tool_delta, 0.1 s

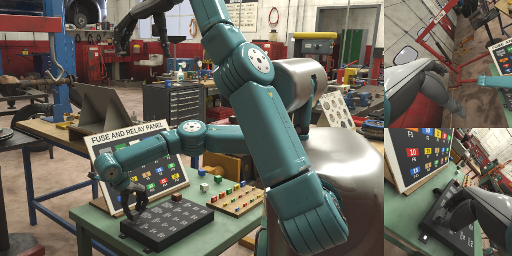R -184 569 1077, 1 100 2, 66 -2 75, 22, tips 16 27 124, 24 63 125, 7 64 125. L -117 31 882, -10 100 2, 98 10 -19, 96, tips 15 12 123, 21 -106 124, 4 -106 125. Base. Camera 639, 0 25 97, 100 -2 0

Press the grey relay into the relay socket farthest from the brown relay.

R499501513500499500485t504533487i497481493m499486494 L500499500
